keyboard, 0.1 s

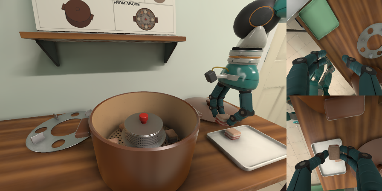R 235 177 282, 0 100 0, -13 0 99, 25, tips 0 -22 145, 12 21 147, -12 20 147. L -381 69 104, 0 100 1, 39 -1 92, 39, tips 0 29 146, 12 -28 146, -12 -28 146. Base. Head -14 22. Camera 275, 0 37 93, 100 0 0

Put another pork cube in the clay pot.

R> a17 r21 s4 e6 x15
